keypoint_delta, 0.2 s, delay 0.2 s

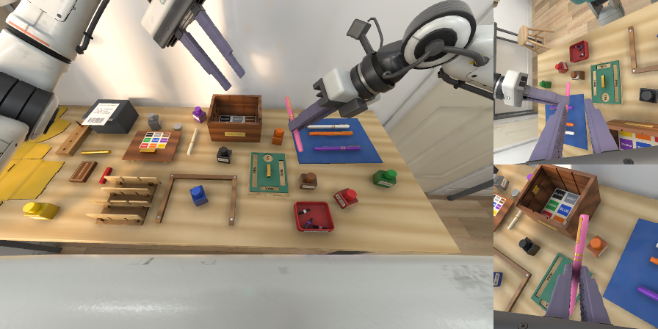R 133 306 332, -44 85 27, 88 34 34, 12. L -30 182 341, 64 71 -30, -76 65 -8, 29. Base. Head 0 56. Camera 453, 0 83 56, 100 0 0

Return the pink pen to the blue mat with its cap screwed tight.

R544517537543524494523516460 L500500500 B500500500 E499500
